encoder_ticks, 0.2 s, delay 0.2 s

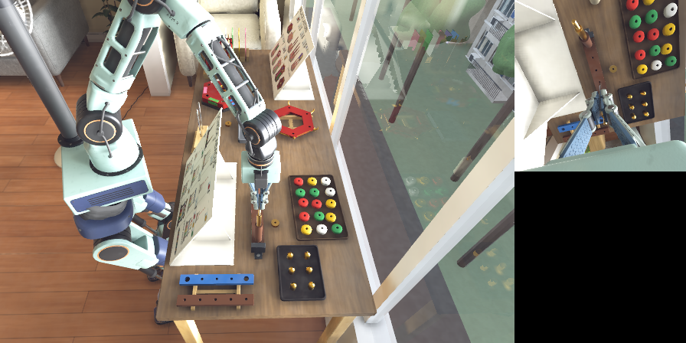R joints 3 30 -43 114 29 46 -132, 371 -273 170, 1 0 -100, 93 -37 1, 4. Torso joints 377. Base. Camera 140 -758 921, 27 60 -75, 92 -39 2
2087,2391,1556,3350,2376,2571,549,4,377,0,0,2048

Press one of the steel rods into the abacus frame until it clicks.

2102,2410,1578,3361,2395,2543,535,0,377,0,0,2048
